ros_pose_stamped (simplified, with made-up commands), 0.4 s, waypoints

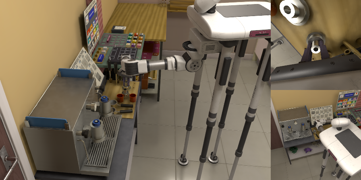R 604 -367 55, 0 1 -100, 87 -49 0, 23. Base. Camera 782 1364 1211, -12 -81 -57, -99 15 0
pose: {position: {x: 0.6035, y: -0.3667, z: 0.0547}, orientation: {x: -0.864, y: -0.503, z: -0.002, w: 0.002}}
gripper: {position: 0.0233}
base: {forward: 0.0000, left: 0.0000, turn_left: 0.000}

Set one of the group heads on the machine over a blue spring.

pose: {position: {x: 0.6060, y: -0.3596, z: 0.0842}, orientation: {x: -0.861, y: -0.509, z: -0.002, w: 0.002}}
gripper: {position: 0.0003}
base: {forward: -0.0001, left: 0.0000, turn_left: 0.000}
